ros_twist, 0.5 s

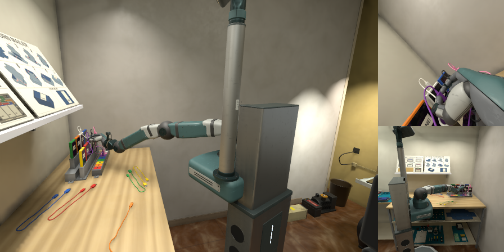R 817 486 174, 38 92 3, 92 -39 11, 2, tips 19 35 106, 18 60 108, 6 44 69. Base. Camera -462 631 501, 79 -58 -20, -59 -81 3

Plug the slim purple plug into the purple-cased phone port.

twist: {linear: {x: -0.018, y: -0.058, z: 0.018}, angular: {x: 0.00, y: 0.00, z: -0.05}}
gripper: {position: 0.016}
thumb: {thumb_x: -0.002, thumb_y: -0.015, thumb_z: -0.002}
index: {index_x: -0.001, index_y: 0.009, index_z: 0.000}
middle: {middle_x: 0.000, middle_y: -0.001, middle_z: 0.002}
cmd_vel: {linear: {x: 0.000, y: 0.000}, angular: {z: 0.000}}
